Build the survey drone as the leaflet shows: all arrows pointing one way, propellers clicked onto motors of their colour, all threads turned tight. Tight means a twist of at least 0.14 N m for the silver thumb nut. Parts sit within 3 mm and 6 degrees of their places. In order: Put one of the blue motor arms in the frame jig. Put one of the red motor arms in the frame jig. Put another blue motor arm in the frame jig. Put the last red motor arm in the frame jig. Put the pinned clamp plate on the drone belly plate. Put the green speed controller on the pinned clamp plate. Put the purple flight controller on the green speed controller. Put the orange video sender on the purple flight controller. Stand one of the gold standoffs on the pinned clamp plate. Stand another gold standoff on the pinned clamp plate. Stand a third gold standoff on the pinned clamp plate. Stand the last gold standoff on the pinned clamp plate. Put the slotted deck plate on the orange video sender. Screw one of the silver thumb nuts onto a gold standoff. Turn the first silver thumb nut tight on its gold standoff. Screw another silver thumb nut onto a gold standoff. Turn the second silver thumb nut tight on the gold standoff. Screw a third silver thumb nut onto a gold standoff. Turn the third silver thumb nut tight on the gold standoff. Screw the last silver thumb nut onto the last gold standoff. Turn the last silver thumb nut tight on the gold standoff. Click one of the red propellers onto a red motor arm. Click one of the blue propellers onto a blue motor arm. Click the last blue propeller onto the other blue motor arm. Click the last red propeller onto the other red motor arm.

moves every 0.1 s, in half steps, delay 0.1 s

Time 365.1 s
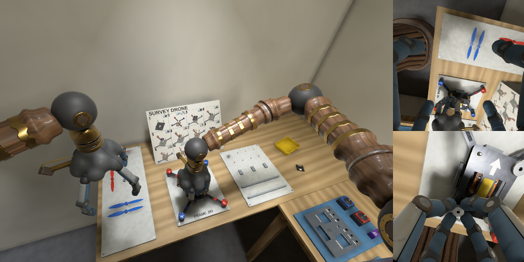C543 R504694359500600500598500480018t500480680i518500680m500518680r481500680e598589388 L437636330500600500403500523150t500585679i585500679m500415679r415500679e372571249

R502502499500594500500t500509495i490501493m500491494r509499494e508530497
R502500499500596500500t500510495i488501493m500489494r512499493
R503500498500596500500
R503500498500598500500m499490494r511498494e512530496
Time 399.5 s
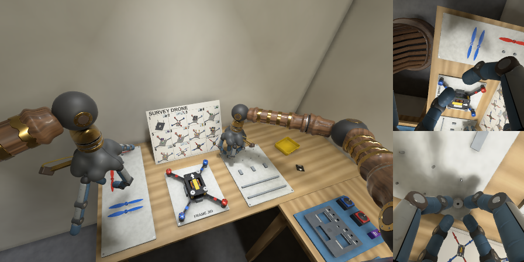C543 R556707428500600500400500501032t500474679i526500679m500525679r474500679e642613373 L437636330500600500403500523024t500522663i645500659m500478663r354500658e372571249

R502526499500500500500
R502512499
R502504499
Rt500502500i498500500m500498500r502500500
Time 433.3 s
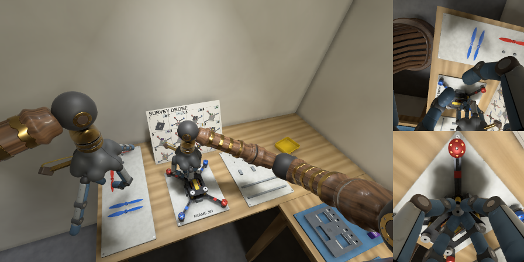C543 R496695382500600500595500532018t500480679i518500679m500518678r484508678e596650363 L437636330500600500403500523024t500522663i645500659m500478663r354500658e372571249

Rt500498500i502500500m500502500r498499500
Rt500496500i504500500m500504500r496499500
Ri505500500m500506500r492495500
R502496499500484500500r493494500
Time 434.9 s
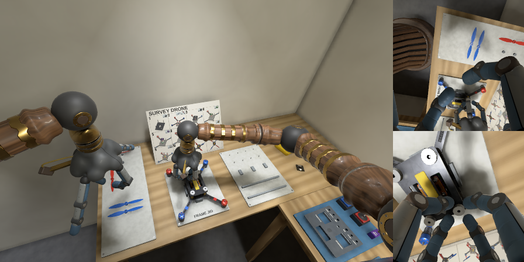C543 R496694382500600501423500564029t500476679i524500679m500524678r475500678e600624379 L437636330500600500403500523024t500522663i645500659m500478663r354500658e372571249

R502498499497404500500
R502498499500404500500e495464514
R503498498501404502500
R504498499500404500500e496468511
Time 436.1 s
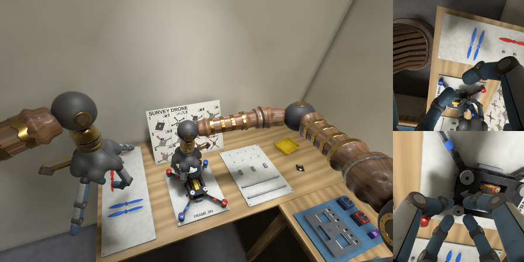C543 R496695382500600500496500400029t500476679i524500679m500524678r475500678e598603385 L437636330500600500403500523024t500522663i645500659m500478663r354500658e372571249

R503498498500404500500
R503498498500404500500e491478504
R502498499500404500500
R503500500498404501500e492480503
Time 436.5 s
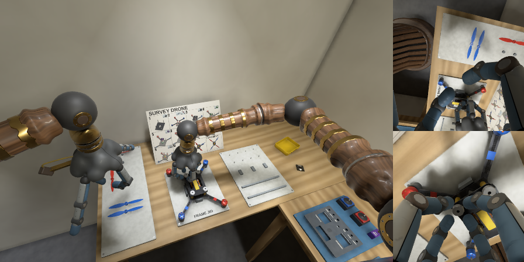C543 R496694382501600500564500423029t500476679i524500679m500524678r475500678e597598387 L437636330500600500403500523024t500522663i645500659m500478663r354500658e372571249

R504500499498404501500
R502498499501412502500
R502500496501446502500
R503498498500482500500
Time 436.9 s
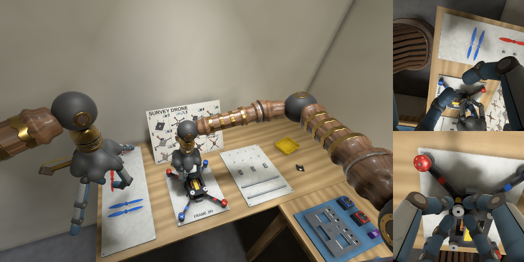C543 R496695382500600500596500473029t500476679i524500679m500524678r475500678e596595387 L437636330500600500403500523024t500522663i645500659m500478663r354500658e372571249

hold
hold
Rt500502500i498500500m500498500r501500500
R502500499t500504500i496500500m500496500r504500500
Rt500504500i496500500
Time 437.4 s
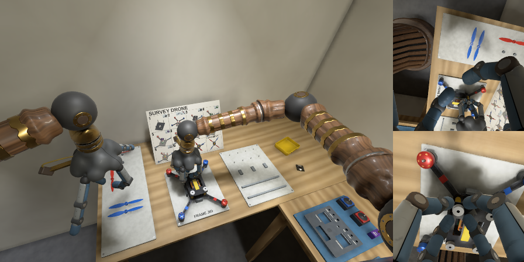C543 R496695382500600500597500474026t500477679i523500679m500523679r476500678e596595387 L437636330500600500403500523024t500522663i645500659m500478663r354500658e372571249

Rt500504500i495500500m500496500
Rt500504500i495500500m500495500r504500500
Rt500504500i495500500
Rt500499500i499500500m500498500r504500501
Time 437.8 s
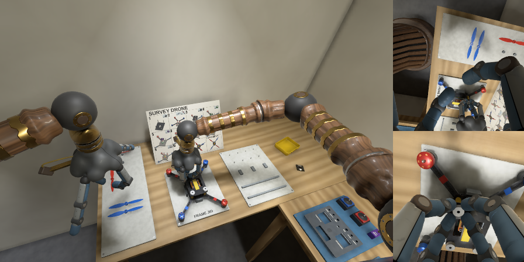C543 R496695382500600500597500474018t500481679i519500679m500519679r480500679e596595387 L437636330500600500403500523024t500522663i645500659m500478663r354500658e372571249

Ri500500499m500500499r504500500
Rt500506497i491500496m500492496r506500497
Rt500512495i484500492m500485492r513500492
Rt500512495i483500492m500484492r513500492
Rt500510495i484500491r513500492
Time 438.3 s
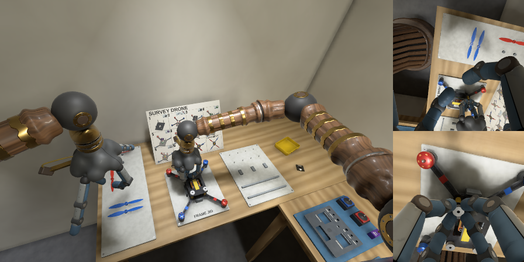C543 R496695382500600500597500474016t500483679i517500679m500518678r482500678e596595387 L437636330500600500403500523024t500522663i645500659m500478663r354500658e372571249

R503498498500506500500
R503500498500540500500m499485492e497504500
R503500498500576500500t500511494i483501490m499483491r514499492
R502500499500594500500t500512493i481502489m498482490r516498491
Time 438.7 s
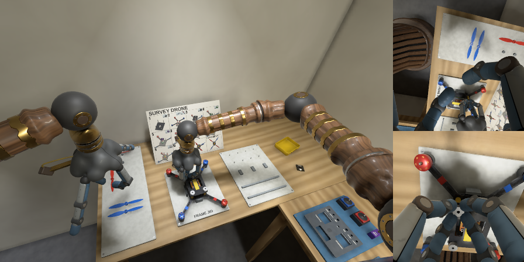C543 R496695382500600500589500454015t500483679i517498679m502517678r482502678e596596387 L437636330500600500403500523024t500522663i645500659m500478663r354500658e372571249

R502500499500596500500t500514492i480503488m497480488r518497489e502522496
R502500499500596500500
R502500499500596500500i480504488e502522496
R502500499500596500500r517497490
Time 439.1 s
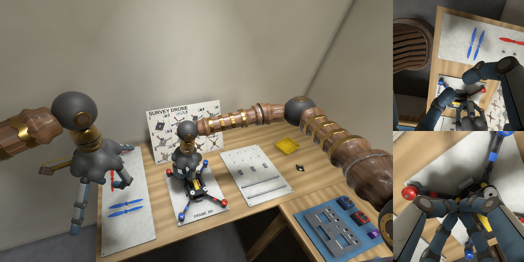C543 R496695382500600500535499406014t500483678i516499678m501517678r483502677e597601386 L437636330500600500403500523024t500522663i645500659m500478663r354500658e372571249

R502500499500596500500
R502500499501596502500e502528493
R502500499501596502500
R502500499500596500500e500526493
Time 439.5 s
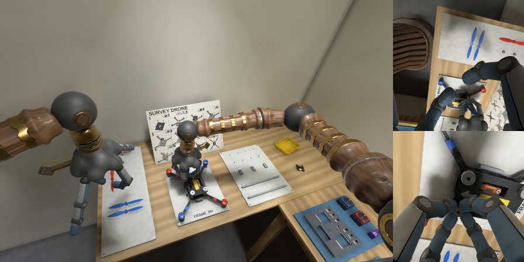C543 R496695382500600500463500407014t500483678i516499678m501517678r483501678e599607385 L437636330500600500403500523024t500522663i645500659m500478663r354500658e372571249

R502500499500596500500i480504488m496480488r516496490
R502500499500596500500
R502500499500596500500e498530491
R503500500500596500500
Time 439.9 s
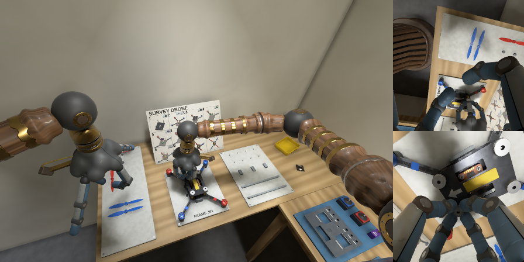C543 R496695382500600500410500457014t500483678i516499678m500517678r482501678e600613383 L437636330500600500403500523024t500522663i645500659m500478663r354500658e372571249

R503500500500596500500e500530490
R503500500500596500500
R503500500500596500500
R503500498501596502500e499536486
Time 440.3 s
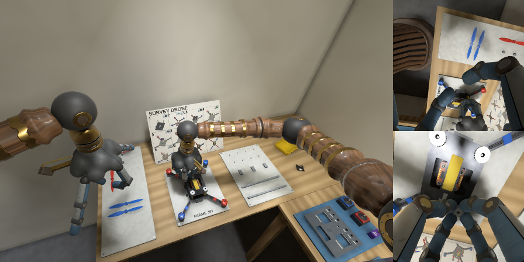C543 R496695382500600500404500529014t500483678i516500678m500517678r482500678e600621380 L437636330500600500403500523024t500522663i645500659m500478663r354500658e372571249

R503500498503596500500
R503500498500598500500e495536484
R502500499500600500500
R503500498500600500500
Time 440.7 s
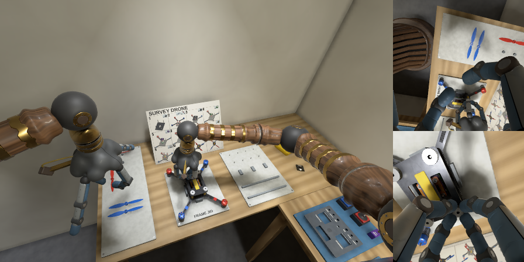C543 R496695382500600500450500586014t500483678i516500678m499517678r482500678e600629376 L437636330500600500403500523024t500522663i645500659m500478663r354500658e372571249

R503500498500600500500e494540479
R503500498500600500500
R503500498502596499500i481504488r516498491e490538477
R503500498502562499500
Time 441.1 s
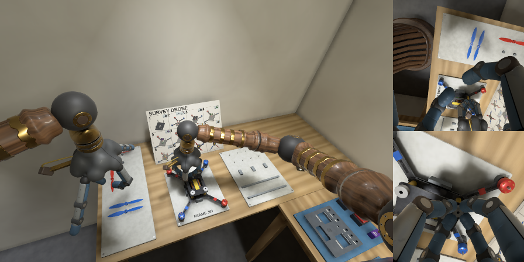C543 R496695382500600499524501597014t500484678i516500678m500517678r482500678e599638371 L437636330500600500403500523024t500522663i645500659m500478663r354500658e372571249

R503500498501522502500
hold
hold
R503498498t500508496i489502494m498488494r509498496
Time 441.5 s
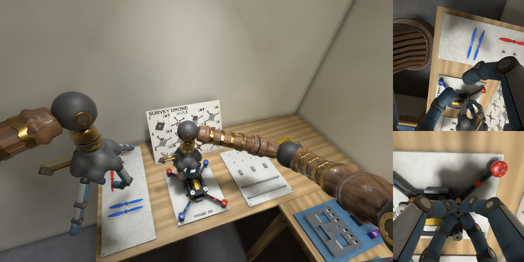C543 R496695382500600500541500591014t500484678i516501678m500517678r482501678e599640370 L437636330500600500403500523024t500522663i645500659m500478663r354500658e372571249

R503494498t500501500i499500500m500499500r501500500
Rt500499500i501500500m500501500r499500500
Rt500499499i501500499m500501499r499500499
Rt500498499i501500499m499501499r498500499
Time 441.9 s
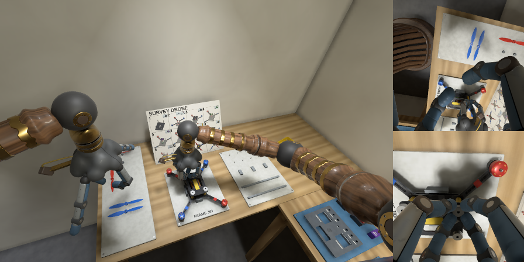C543 R496695382500600500541500591018t500482679i518500679m501519679r481501678e599640370 L437636330500600500403500523024t500522663i645500659m500478663r354500658e372571249

Rt500497499i502500499m499502499r497500499
R502498499t500494501i507500500m500506500r494500501
Rt500494501i507500500m500506500r495499501
R502498499500496500500t500497501i505500501m500504501r498499502
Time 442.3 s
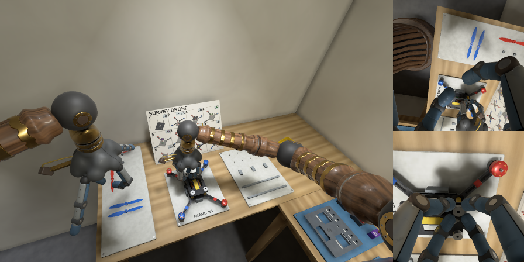C543 R496695382500600500541500591028t500476679i523500678m500523678r476501678e599640370 L437636330500600500403500523024t500522663i645500659m500478663r354500658e372571249

R502498499500462500500t500495500i505500501m500505501r496499501
R503498498500422500500e502462523
R503498500500404500500t500497500m500503500
R503498500500400500500e501456524
